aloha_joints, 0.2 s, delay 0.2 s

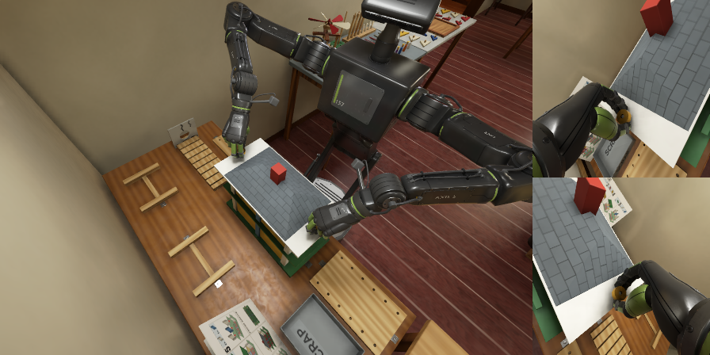R joints 123 56 -124 118 80 -45 40, 473 -187 299, 0 0 -100, 89 46 0, 21, tips 12 29 124, 24 64 126, 6 64 125, -10 42 56, -22 41 51. L joints 119 53 -121 108 93 -42 18, 509 187 300, 0 0 -100, -81 59 0, 22, tips 15 -27 124, 23 -64 125, 6 -63 125, -10 -41 56, -21 -41 51. Torso joints 458. Base. Camera 833 249 939, -43 -38 -82, -69 72 4
[2.074, 0.929, -2.118, 1.878, 1.618, -0.732, 0.314, 0.22, 0.015, -0.027, 0.124, 0.023, -0.064, 0.125, 0.006, -0.063, 0.125, -0.010, -0.041, 0.056, -0.021, -0.041, 0.051, 2.153, 0.972, -2.170, 2.064, 1.402, -0.792, 0.692, 0.22, 0.012, 0.029, 0.124, 0.024, 0.064, 0.126, 0.006, 0.064, 0.125, -0.010, 0.042, 0.056, -0.022, 0.041, 0.051, 0.458, 0.000, 0.000, 0.000]

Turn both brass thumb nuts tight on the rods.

[1.835, 0.908, -1.839, 1.603, 2.131, -0.977, -0.726, 0.07, 0.015, -0.042, 0.121, 0.023, -0.057, 0.123, 0.006, -0.058, 0.123, -0.011, -0.043, 0.056, -0.021, -0.041, 0.051, 2.011, 0.858, -1.972, 2.143, 1.117, -1.270, 1.495, 0.06, 0.020, 0.044, 0.120, 0.023, 0.055, 0.123, 0.006, 0.059, 0.123, -0.011, 0.043, 0.056, -0.021, 0.041, 0.051, 0.457, 0.000, 0.000, 0.000]
